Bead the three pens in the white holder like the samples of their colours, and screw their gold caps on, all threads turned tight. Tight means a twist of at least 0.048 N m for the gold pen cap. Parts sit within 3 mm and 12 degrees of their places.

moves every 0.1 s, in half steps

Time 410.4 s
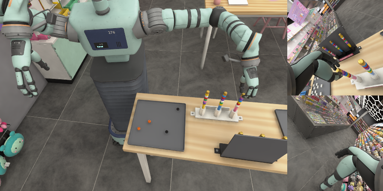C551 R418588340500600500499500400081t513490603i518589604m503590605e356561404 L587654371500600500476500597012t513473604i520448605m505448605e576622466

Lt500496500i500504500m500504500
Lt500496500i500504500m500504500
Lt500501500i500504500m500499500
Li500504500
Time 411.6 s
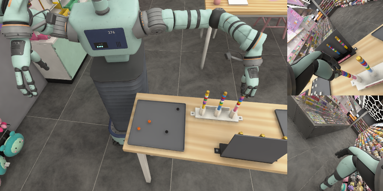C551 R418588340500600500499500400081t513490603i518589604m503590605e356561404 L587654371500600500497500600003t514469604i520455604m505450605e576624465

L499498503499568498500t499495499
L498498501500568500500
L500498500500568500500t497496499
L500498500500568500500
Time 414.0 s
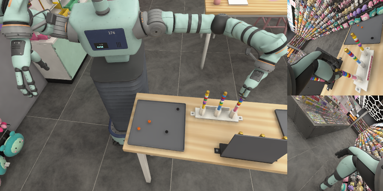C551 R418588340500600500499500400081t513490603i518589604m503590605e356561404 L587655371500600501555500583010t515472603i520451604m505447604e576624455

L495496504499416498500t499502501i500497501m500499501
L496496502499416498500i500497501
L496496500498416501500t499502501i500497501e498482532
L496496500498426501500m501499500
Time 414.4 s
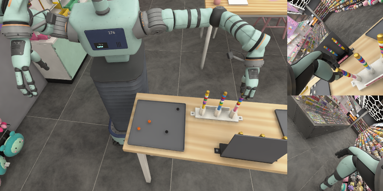C551 R418588340500600500499500400081t513490603i518589604m503590605e356562404 L587654371500600501495500600014t514474604i520448605m505447605e576621465

L498496501498458501500t499502500i500498501
hold
L499498503500498500500t499501500
hold
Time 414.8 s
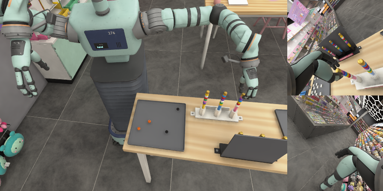C551 R418588340500600500499500400081t513490603i518589604m503590605e357562404 L587655371500600500476500597017t513476604i520446606m506446605e576619466

hold
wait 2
L499498503
hold
hold
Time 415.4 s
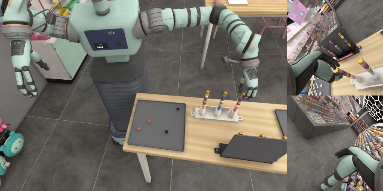C551 R418588340500600500499500400081t513490603i518589604m503590605e356562404 L587655371500600500476500597017t513476604i520446606m506446605e576619466

Lt500499500i500502500m500501500
Lt500495500i500506500m500505500
hold
Li500506500m500505500
Lt499500500i500507500m500505500
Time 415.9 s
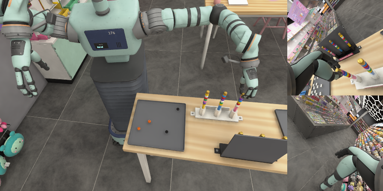C551 R418588340500600500499500400081t513490603i518589604m503590605e356562404 L587655371500600500476500597009t513473605i520451606m506450605e576619466

Lt500498499i500502499m500501499
Lt501489496i499505497m499504497
Lt502480493i498507496m499506496
Lm499507497
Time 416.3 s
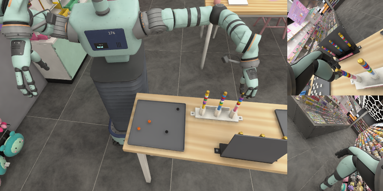C551 R418588340500600500499500400081t513490603i518589604m503590605e356562404 L587655371500600500476500597007t513472604i520454605m505451605e576619466

L499496503500520500500t501486496i499506498
L499496503500548500500
L499496503500564500500t501487495i498507497
L499496503500568500500t501485494i498508497m500509496
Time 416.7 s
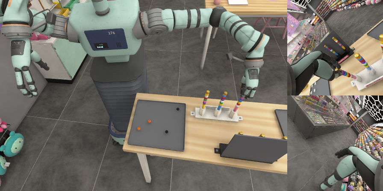C551 R418588340500600500499500400081t513490603i518589604m503590605e356562404 L587655371500600500506500600005t514470604i520453605m505451605e576622464

L498496501500568500500t500483493i498509496
L498496501500568500500t499482492i498511495m500509495
L499496503499568498500m500508496
L498496501499568498500t496483492
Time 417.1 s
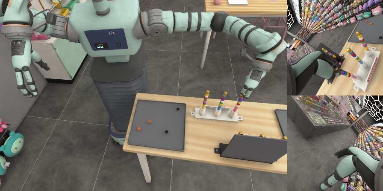C551 R418588340500600500499500400081t513490603i518589604m503590605e356562404 L588655371500600500549500587003t518469604i521453605m504453604e576623455

L496496502500570500500t494484493
L497494504500568500500
L497494504500546500500t490485494i496512495
L496494502500520500500
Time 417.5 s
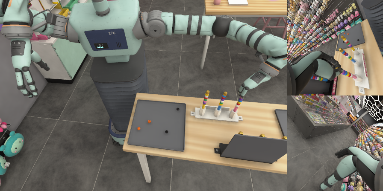C551 R418589340500600500499500400081t513490603i518589604m503590605e356562404 L588655370500600500586500551001t521467603i521452605m504455603e576621443

Lt488486494m501503498
hold
Lt487486493i498514494
hold
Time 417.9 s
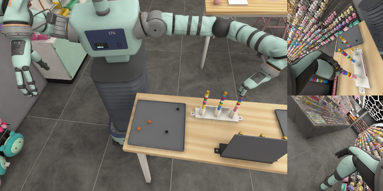C551 R418588340500600500499500400081t513490603i518589604m503590605e356562404 L588655370500600500587500549001t521467603i520451606m504455603e575621442

L495494504
L494492505
hold
hold
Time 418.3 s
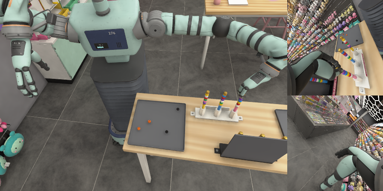C551 R418588340500600500499500400081t513490603i518589604m503590605e356562404 L588655370500600500587500549001t521467603i521451605m504455603e575621443

hold
Lt493491497i498509497m500502499
Lt498498500i499502500m500501500
Lt500501500i500499500m500499500
Lt499501500i500499500m500498500
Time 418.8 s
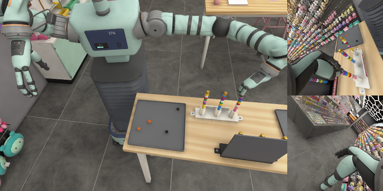C551 R418588340500600500499500400081t513490603i518589604m503590605e356562404 L587655370500600500587500549003t522469603i521450606m504454604e575621443

Lt499502500i500498500m500497500
Lt499502500i500497500m500497500
Lt499503500i500496500m500496500
hold
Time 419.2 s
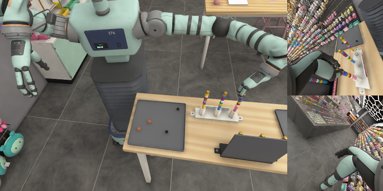C551 R418588340500600500499500400081t513490603i518589604m503590605e356562404 L587655370500600500587500549010t521471603i521447606m504451604e575621443

hold
Lt496502501i500498500m501497501
L497492504t494505501i499497500m501494501
L497474504t493511501i499491499m501489501
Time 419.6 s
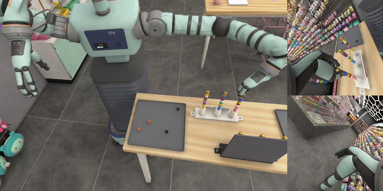C551 R418588340500600500499500400081t513490603i518589604m503590605e356562404 L587654371500600500587500549017t517475604i521444606m505446605e575621443

L498454505500496500500t495511501m500490501e499482498
L498440510500484500500t497508500e502486508
L499434516500474500500t498504500i500497500e505482524
Re505500496 L500438524500470500500e503480534
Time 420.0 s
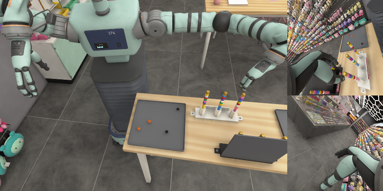C551 R418588340500600500499500400081t513490603i518589604m503590605e356562404 L588641372500600500580500561034t513484605i520437605m505438605e576617446

Re505500496 L501444530500470500500e503488539
L502454537500470500500
L504462540500472500500
L505472538500478500500
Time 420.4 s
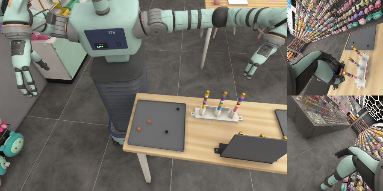C551 R418588340500600500499500400081t513490603i518589604m503590605e356561404 L589633380500600499564500577034t513484605i520437605m505438605e576617455

L504480531500486500500
L500488518
hold
hold
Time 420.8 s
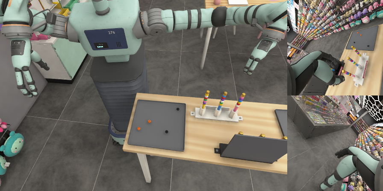C551 R418588340500600500499500400081t513490603i518589604m503590605e356561404 L589631383500600499561500579034t513484605i520437605m505438605e577618458

hold
hold
L499498503
hold
L499498503
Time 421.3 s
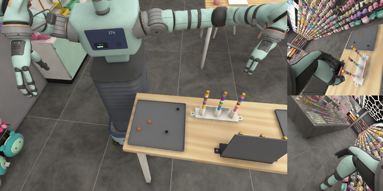C551 R418588340500600500499500400081t513490603i518589604m503590605e356561404 L590631383500600500561500579034t513484605i520437605m505438605e577618458

hold
hold
hold
hold
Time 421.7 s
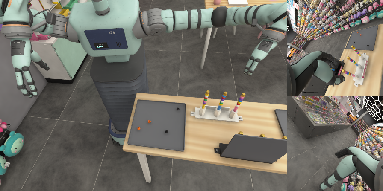C551 R418588340500600500499500400081t513490603i518589604m503590605e356561404 L590631383500600500561500579034t513484605i520437605m505438605e577618458

hold
hold
hold
hold
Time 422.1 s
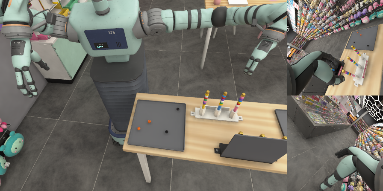C551 R418588340500600500499500400081t513490603i518589604m503590605e356561404 L590631383500600500561500579034t513484605i520437605m505438605e577618458

done
